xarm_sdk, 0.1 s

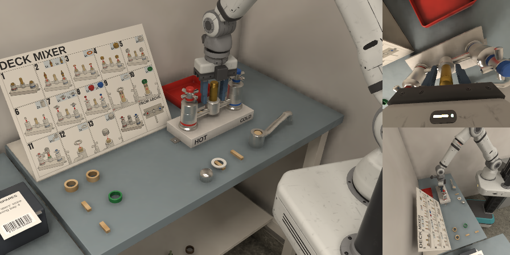R 550 207 94, 0 0 -100, 9 -100 0, 46. Camera -453 610 725, 78 -27 -57, -29 -95 4
arm.set_servo_cartesian([550.3, 206.5, 93.7, 180.0, 0.2, 5.2])
arm.set_gripper_position(356)

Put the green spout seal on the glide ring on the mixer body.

arm.set_servo_cartesian([549.5, 206.7, 107.4, 179.9, 0.3, 5.2])
